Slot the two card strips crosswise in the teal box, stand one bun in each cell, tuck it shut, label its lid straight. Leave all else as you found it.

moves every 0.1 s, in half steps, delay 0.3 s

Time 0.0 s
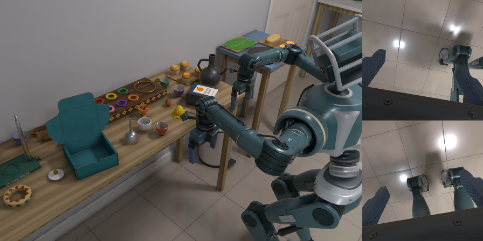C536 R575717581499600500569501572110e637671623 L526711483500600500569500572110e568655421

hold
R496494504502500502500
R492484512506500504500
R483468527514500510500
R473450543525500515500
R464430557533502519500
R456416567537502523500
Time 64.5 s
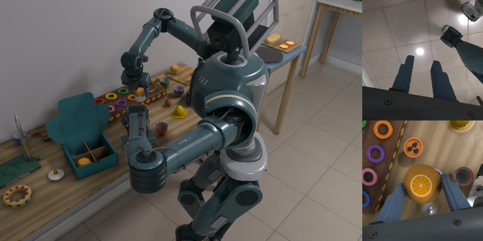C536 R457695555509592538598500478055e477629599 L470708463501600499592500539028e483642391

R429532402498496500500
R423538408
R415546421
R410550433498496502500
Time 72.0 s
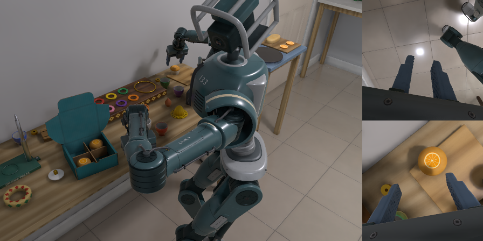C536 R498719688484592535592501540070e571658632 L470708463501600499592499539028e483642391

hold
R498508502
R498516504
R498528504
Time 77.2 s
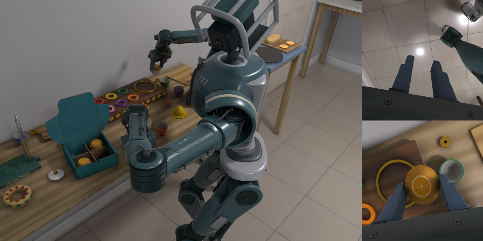C536 R470706639475592531578500563050e555652637 L470708463501600499592499539028e483642391

R466482379500486500500
R468484377500484500500e397458485
R472484377498484500500
R474484377500486500500
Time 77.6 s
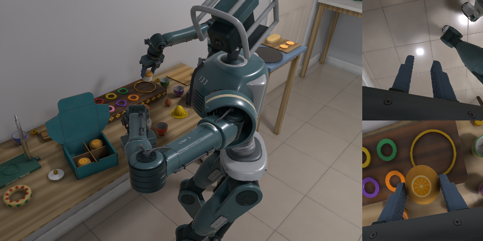C536 R461702613472592528571500570051e536645638 L470708463501600499592499539028e483642391

R476488375500486500500
R476490375498484500509
R478492375498484500500e396466429
R478492373498486500500
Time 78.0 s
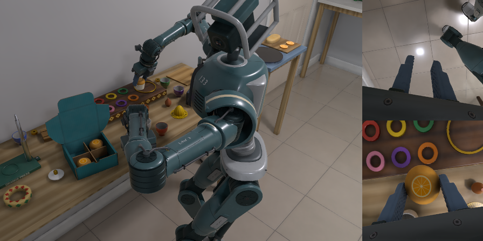C536 R454699586469592525563500577051e511636631 L470708463501600499592500539028e483642391

R478494373500486502500
R478500375500486500500
R474506375498484500500
R468512379498484500500e437500396
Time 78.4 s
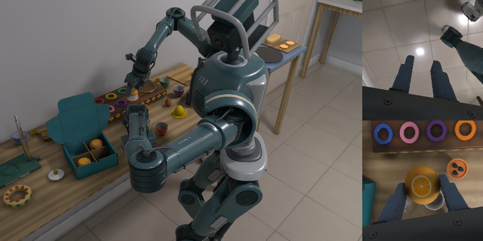C536 R449697560467592521555500584051e489630614 L470708463501600499592500539028e483642391

R458518383498484500500
R446524392498486500500
R433532404500486502500
R417540419500484502500
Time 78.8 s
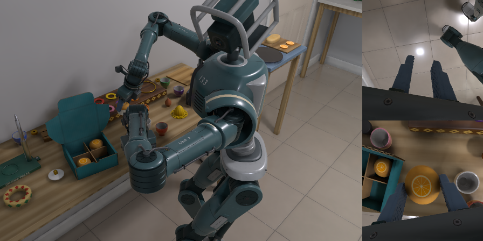C536 R441698534465592518545500589051e473631592 L470708463501600499592499539028e483642391

R404546433498484500500
R402546449498486500500
R411542465500488502500
R427532478500490502500
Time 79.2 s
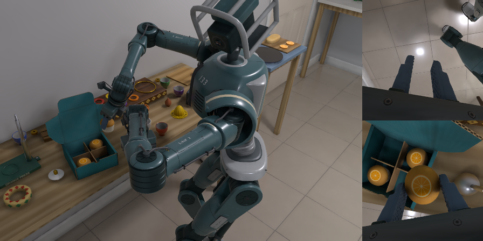C536 R426706514463592514536500593051e467638574 L470708463501600499592499539028e483642391

R448522490500492502500
R470512497
R486504502500498502500
hold
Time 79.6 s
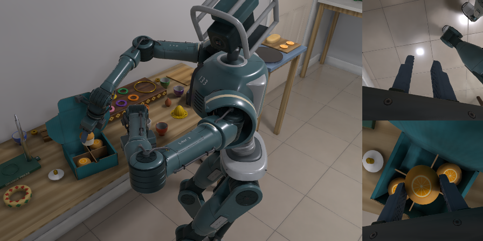C536 R408714507463592511528500596051e465645563 L470708463501600499592499539028e483642391

hold
hold
hold
hold
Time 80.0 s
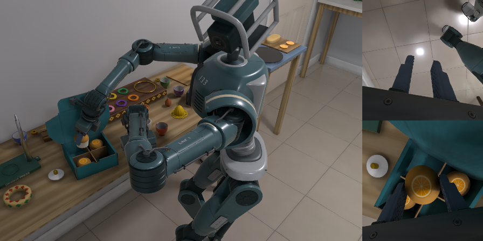C536 R406715507462592510527501596051e465646563 L470708463501600499592499539028e483642391

R500498502
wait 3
R494504502
R488510502
R480520503
R474528503
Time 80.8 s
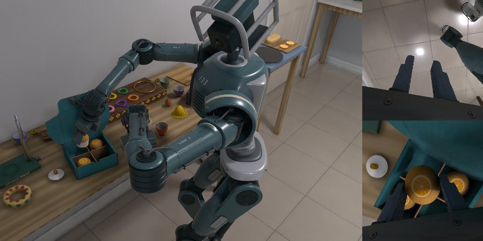C536 R406715507462592510527501596051e465646563 L470708463501600499592499539028e483642391

R474536503
R476542505
R482544503
R490544502
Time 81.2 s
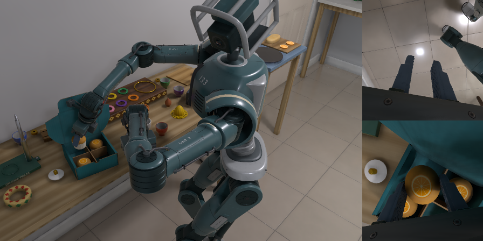C536 R401720508462592510527500596051e465650560 L470708463501600499592499539028e483642391

R496540500
R496534500
R496528500
R498522500
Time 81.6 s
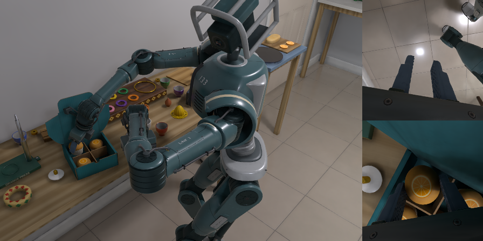C536 R398729509462592510527500596051e466656557 L470708463501600499592499539028e483642391

R500514500
R498506500500500500510
R498504500500500500508
R500504500
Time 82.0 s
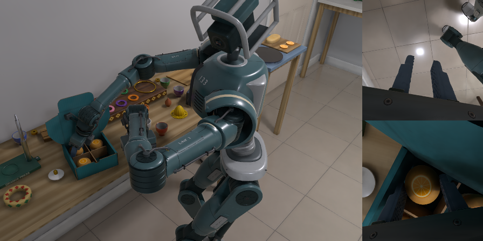C536 R397735509462592510527500596051e466659555 L470708463501600499592499539028e483642391

hold
hold
hold
R500498500
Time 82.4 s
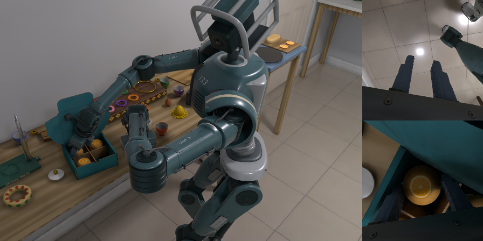C536 R397735509461592510527500596058e466659555 L470708463501600499592499539028e483642391

R502490500
R504478500
R506464500
R516450499
R528438501498502500500
